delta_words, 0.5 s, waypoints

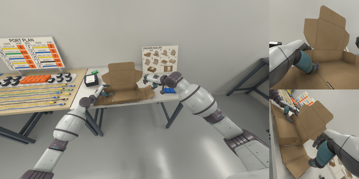R 125 521 578, -8 91 40, -74 -32 59, 54, tips 22 20 153, 30 94 155, 6 94 154. L -215 614 591, 72 57 40, 8 51 -86, 25, tips 31 -45 150, 30 -92 154, 6 -88 154. Base. Head -7 45. Camera 1482, 0 71 71, 100 0 0

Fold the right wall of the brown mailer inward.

R right 33 down 6 near 4 tipnear 6 cw 14 tipleft 16 open 6t499499500i500504500m500504500 L right 3 down 11 near 1 tipaway 0 open 16t491517504i500502500m500501500 B500500500
